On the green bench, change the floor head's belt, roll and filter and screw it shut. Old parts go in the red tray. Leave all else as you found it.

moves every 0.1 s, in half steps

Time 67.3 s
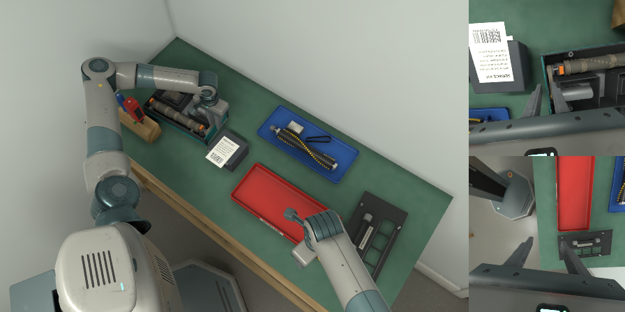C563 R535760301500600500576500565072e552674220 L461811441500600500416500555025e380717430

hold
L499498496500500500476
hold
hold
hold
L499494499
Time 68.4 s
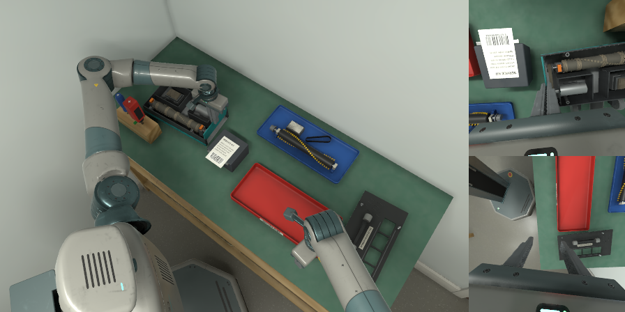C563 R535760301500600500576500565072e552674220 L461802441500600500416500555003e379715430

L497440497
L499462499
hold
hold
hold
hold
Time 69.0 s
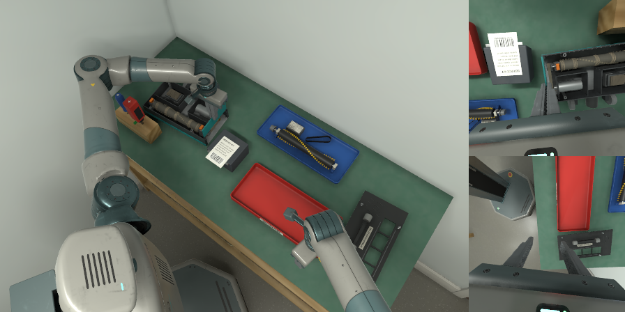C563 R535760301500600500576500565072e552674220 L461796441500600500416500555003e377714429

L500478497
L504458499
L525438503
L554430509
Re500502503 L593442518e592524522
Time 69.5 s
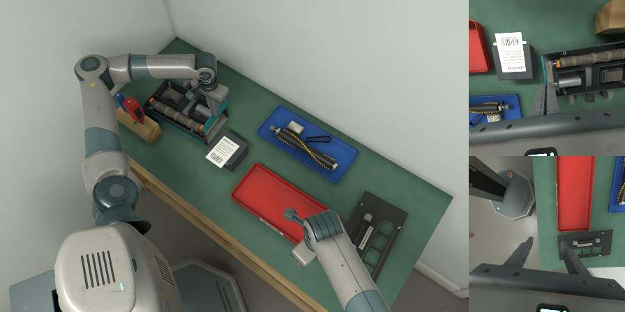C563 R535760301500600500576500565072e552674220 L464788442500600500416500555003e380714430

L623464526500500500500
L634502528
L627540527
L599582521
L569610514
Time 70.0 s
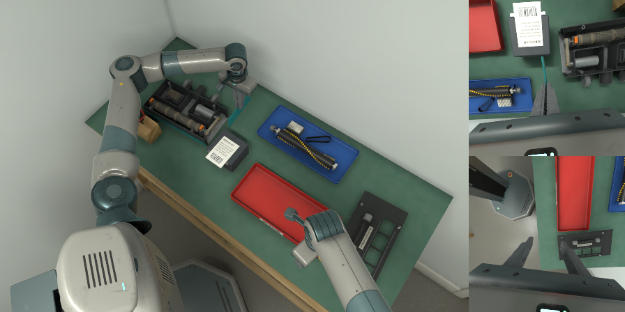C563 R535760301500600500576500565072e552674220 L488790447499600499416500555003e404721434

L538618508
L517610503
L504586499
L500560497
L497532497
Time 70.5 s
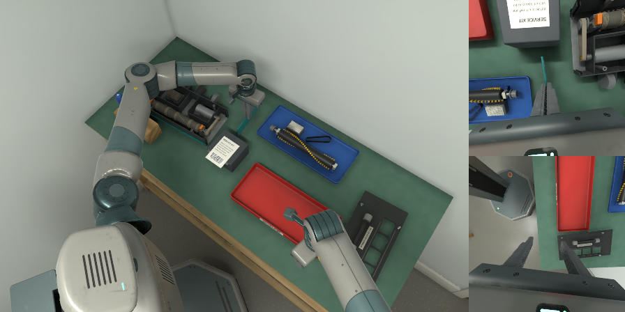C563 R535760301500600500576500565072e552674220 L493810448500600500416500555003e410729433

L499514499
hold
hold
hold
hold
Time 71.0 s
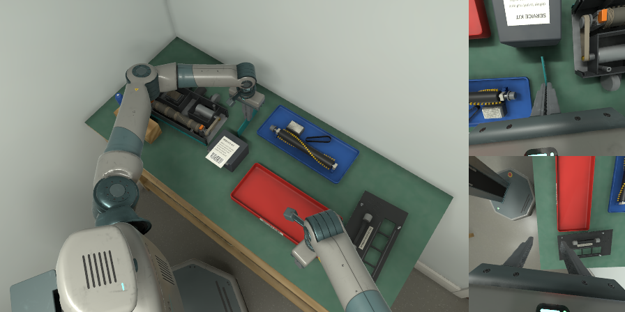C563 R535760301500600500576500565072e552674220 L493812448500600500416500555003e411729433

L497496497500500500521
hold
hold
hold
L497488497
L493470496
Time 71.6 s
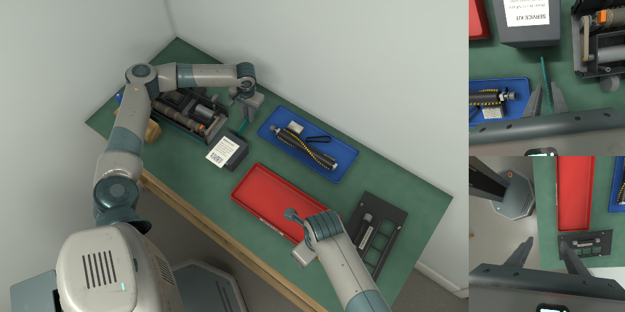C563 R535760301500600500576500565072e552674220 L493812448500600500416500555024e410729433

L472452494
L434444489
L394448483500500500492
L364458479
L357468477
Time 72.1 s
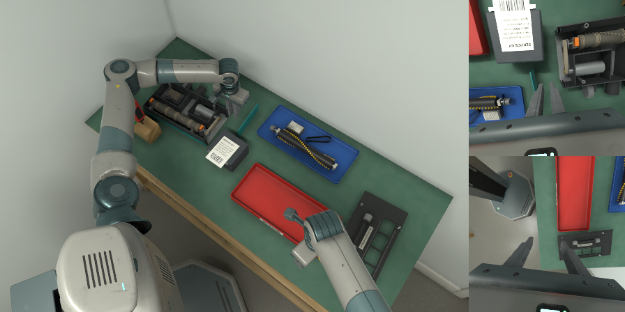C563 R535760301500600500576500565072e552674220 L477803446500600500416500555016e396723433

L367476479
L396488482
L428502486
L459510492
hold
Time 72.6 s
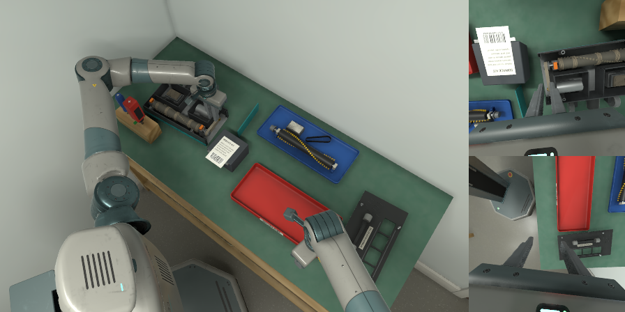C563 R535760301500600500576500565072e552674220 L460802444500600500416500555016e378715429

L492504497
hold
hold
hold
L499512499
L499530499
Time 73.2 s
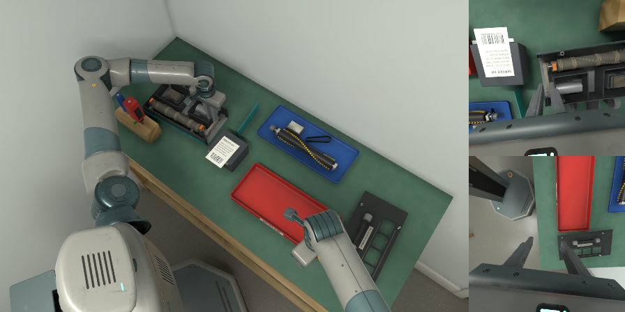C563 R535760301500600500576500565072e552674220 L459803444500600500416500555016e377714429

L499550499
L500560497
L500554497
L499542499
L499524499
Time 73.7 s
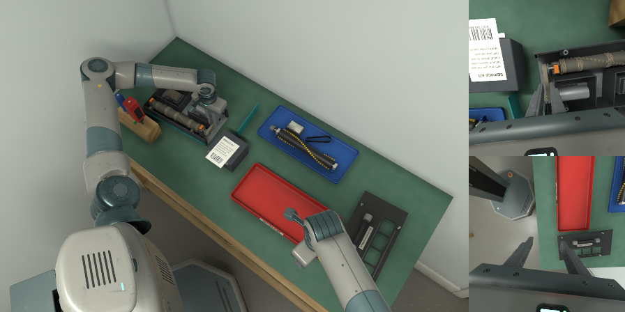C563 R535760301500600500576500565072e552674220 L459813444500600500416500555016e380717430

hold
hold
hold
L500496497500500500484
hold
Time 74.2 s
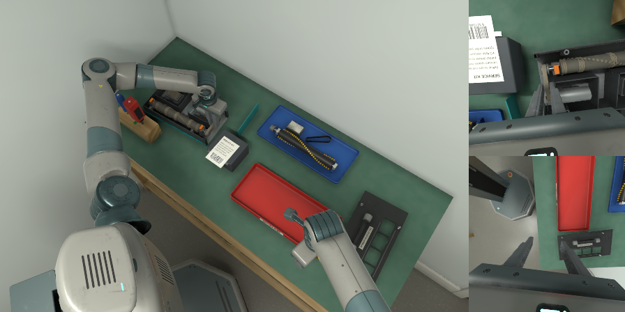C563 R535760301500600500576500565072e552674220 L459815444500600500416500555009e380717430

hold
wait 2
L507498493
L516498487
L521498482
L523496480
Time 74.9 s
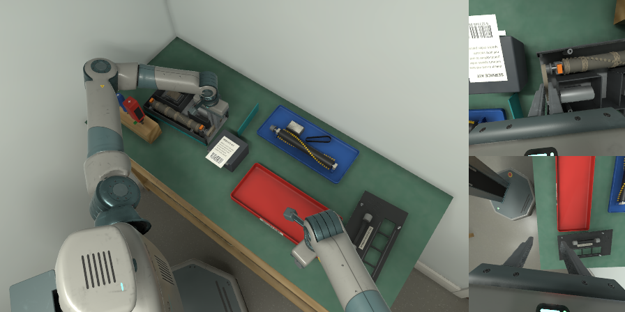C563 R535760301500600500576500565072e552674220 L461815442500600500416500555009e382718430

hold
L509496492
hold
L500498497
hold
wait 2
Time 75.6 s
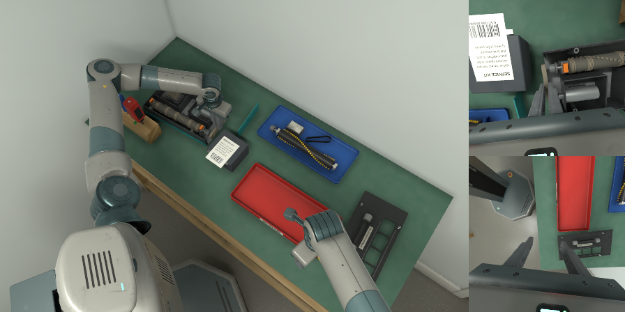C563 R535760301500600500576500565072e552674220 L463815441500600500416500555009e383719431

L499476499
L499450499
L501412496
L504384487500504500500
L522376462500516500500
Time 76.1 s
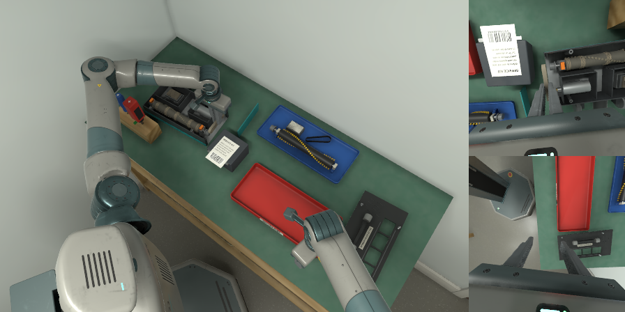C563 R535760301500600500576500565072e552674220 L464802440500600500417500556009e381717430

L540386433501530501500
L563418399501544501500e561510516
L579446375501554501500
L588472361500562503500
L591486355500566503500
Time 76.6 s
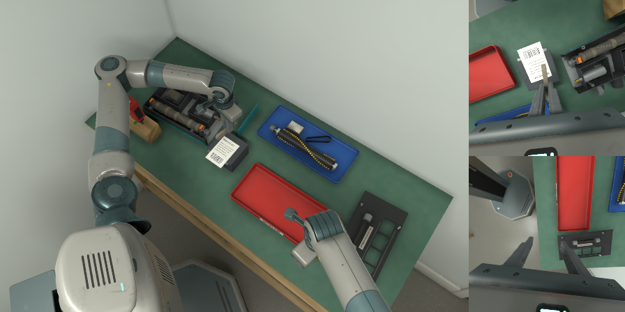C563 R535760301500600500576500565072e552674220 L477788419499600501439499580009e391718433

L592496354500566503500
L592498354500566503500
L592498354500564503500e661536491
L592498351500566503500e670532479
L592496351500566503500e673528468
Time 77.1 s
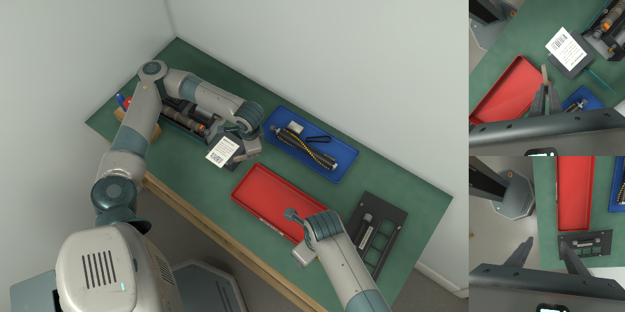C563 R535760301500600500576500565072e552674220 L496788390497600502481497598009e422726433

L592496351500566503500e673528457
L594496353500566503500e675522444
L592498354500564503500
L592498354499564504500
L592500354499564504500
